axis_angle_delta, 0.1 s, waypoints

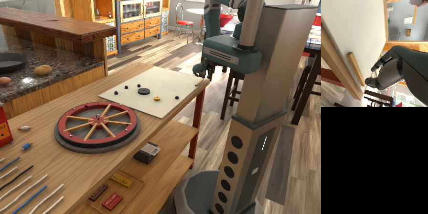R 422 -133 60, 25 -59 -77, 92 39 0, 11, tips 15 28 124, 15 65 125, 6 44 74. Base. Camera -560 927 617, 69 -53 -49, -58 -81 5

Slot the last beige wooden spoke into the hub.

position: -0.1 -0.1 -1.4; rotation: -0.17 -0.55 0.82 0.1; gripper: 1.1; thumb: 0.0 0.0 0.0; index: 0.0 -0.1 0.0; middle: 0.1 0.0 -0.1
base: 0.0 0.0 0.0
